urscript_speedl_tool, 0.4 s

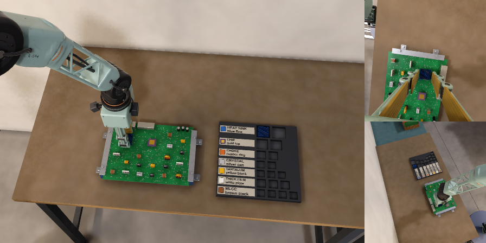R -207 1285 672, 0 100 0, 8 0 100, 46. Base. Camera 2223, -1 87 49, 100 1 0

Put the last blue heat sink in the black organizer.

speedl(in_tool([0.000, 0.000, 0.000, 0.00, 0.00, 0.00]), a=5)
rq_move(246)
set_base([0.000, 0.000, 0.000])
